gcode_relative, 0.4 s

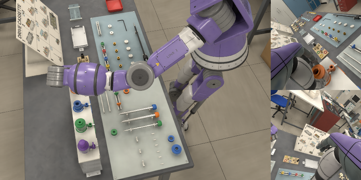R 356 3 479, 0 0 -100, 100 0 0, 96, tips 15 -12 123, 21 106 124, 4 106 125, -13 107 122. L 527 264 156, 0 0 -100, -15 99 -1, 32, tips 21 -23 124, 24 -72 125, 5 -69 125, -10 -41 57. Base. Camera 191 944 1141, 6 -57 -82, -99 -11 0

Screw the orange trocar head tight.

T2 G91 G1 X-0.4 Y-0.3 Z0.0 A-0.2 B0.0 C-4.8 S17.0
T2 M100 (thumb) -3.3 -1.1 -1.1
T2 M100 (index) 0.0 1.3 -0.4
T2 M100 (ring) 0.0 -1.0 -0.7
